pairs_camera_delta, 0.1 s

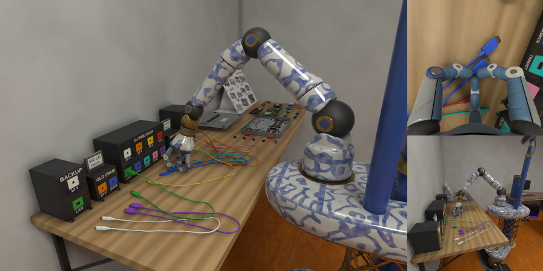R -112 133 1084, -30 92 24, -70 -38 61, 9, tips 0 -13 133, 11 6 133, -10 5 133. Base. Camera 494, -4 -94 -34

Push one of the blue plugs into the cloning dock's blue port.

position x=-1 y=+1 z=+1 rotation rx=+0.1 ry=+0.0 rz=+0.0 grip=-9 thumb thumb_x=+0 thumb_y=+4 thumb_z=-3 index index_x=-5 index_y=-3 index_z=-4 middle middle_x=+5 middle_y=-3 middle_z=-4 | base forward=+0 left=+0 turn_left=+0.0
